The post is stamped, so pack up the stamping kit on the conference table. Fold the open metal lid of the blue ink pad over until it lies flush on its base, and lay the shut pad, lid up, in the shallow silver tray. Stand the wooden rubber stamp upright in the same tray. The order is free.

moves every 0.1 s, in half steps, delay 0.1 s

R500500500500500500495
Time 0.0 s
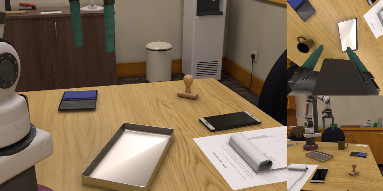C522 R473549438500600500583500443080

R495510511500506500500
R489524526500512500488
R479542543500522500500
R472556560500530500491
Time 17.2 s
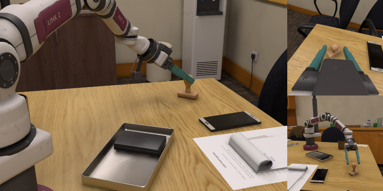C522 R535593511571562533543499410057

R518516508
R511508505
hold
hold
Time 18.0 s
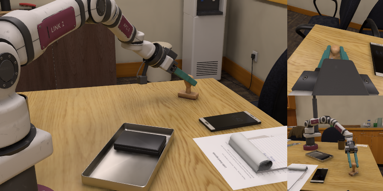C522 R538595512571561534543500410029

hold
hold
R498476495500506500500
R494450484500512500500
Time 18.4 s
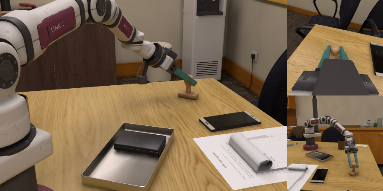C522 R538594512572561533542500409029

R485446459500522500500
R476456435498530499500
R469470421498536499500
R468482414497540501500
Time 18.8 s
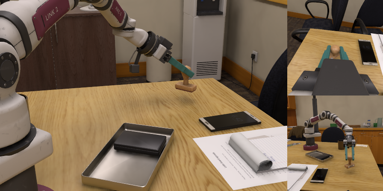C522 R533584501577561520525501403029

R465492406497540501500
R459498399499540502500
R457500394500538500500
R456500391497538501500
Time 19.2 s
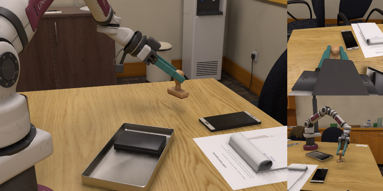C522 R525583480579561500498501400029

R454502391497538501500
R453502392497538501500
R453502392498538499500
R453500392497538501500
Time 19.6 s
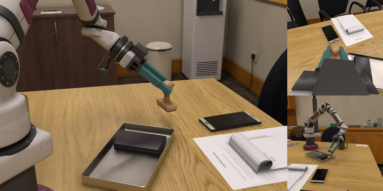C522 R516583458576562480474501404029

R451500392497538501500
R451502392497540501500
R451502392497540501500
R450502393498538499500
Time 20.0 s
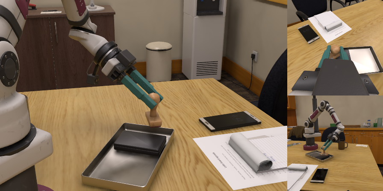C522 R505583433567562459447500415029

R452502399498538499500
R455504404499540502500
R459504414499540502500
R461508424499536502500
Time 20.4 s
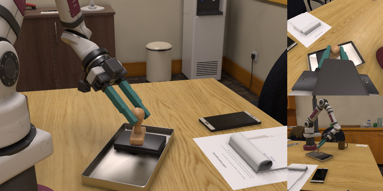C522 R497584416556562444429501430029

R467514435497526501500
R475518448498516499500
R485514469500508500500
hold
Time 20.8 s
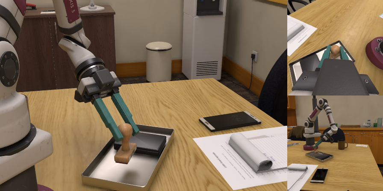C522 R492587405548561437421500439029

hold
hold
R500512500
R500524500
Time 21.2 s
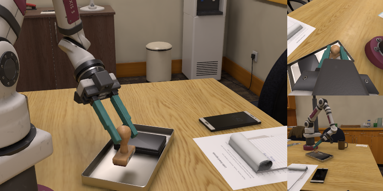C522 R492588405548562437420500440029

R500528500
R500524500
R500518500
R500512500
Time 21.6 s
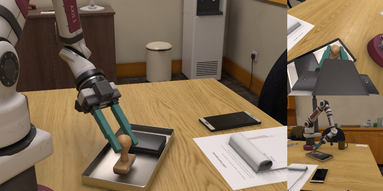C522 R492593405548561437420500440029

R500508500
R500504500500500500523
hold
hold
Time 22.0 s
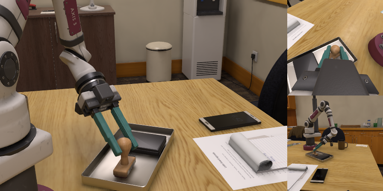C522 R492594405548561437420500440051

hold
hold
hold
R488480517
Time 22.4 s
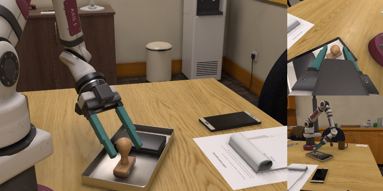C522 R492594405548561437420500440052

R475456533500500500518
R471430537
R475414533500500500528
R480418526
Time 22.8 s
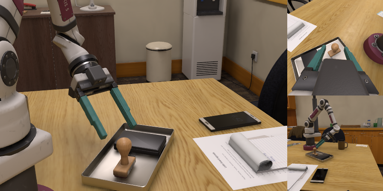C522 R486581412548562438421500439077

R486434518
R494462508
R498486504
R500498500
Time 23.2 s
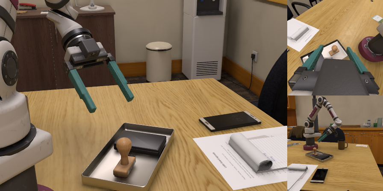C522 R484572415548562438420500439080

hold
hold
hold
hold
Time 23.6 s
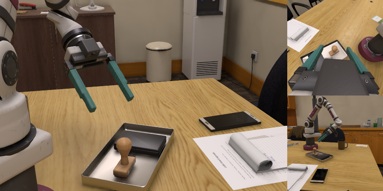C522 R484572415548562437420500439080

hold
hold
hold
hold
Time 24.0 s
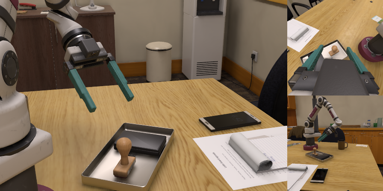C522 R484572415548562437420500439080

hold
hold
hold
hold
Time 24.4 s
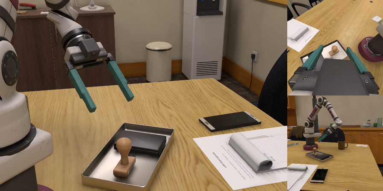C522 R484572415548562437420500439080

hold
